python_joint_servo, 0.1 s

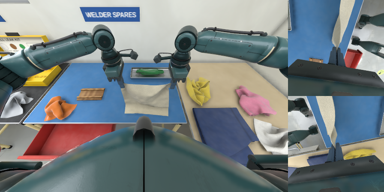R joints 95 38 -92 107 93 -91 -21, 434 -138 1003, 0 -2 -100, 100 -1 0, 2. L joints 84 36 -79 106 90 -93 -21, 436 105 1006, 0 -11 -99, -100 0 0, 2. Torso joints 416. Base. Head 0 52. Camera 105 0 1337, 62 0 -78, 0 -100 0
right.servo_j([1.653, 0.666, -1.608, 1.864, 1.628, -1.587, -0.369])
right.gripper.move(0.002)
left.servo_j([1.471, 0.634, -1.376, 1.844, 1.571, -1.623, -0.371])
left.gripper.move(0.002)
torso.move(0.416)
base.move(0.000, 0.000, 0.000)
head.move(0.000, 0.899)

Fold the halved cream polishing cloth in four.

right.servo_j([1.616, 0.643, -1.626, 1.790, 1.587, -1.556, -0.418])
right.gripper.move(0.003)
left.servo_j([1.443, 0.611, -1.393, 1.769, 1.532, -1.593, -0.428])
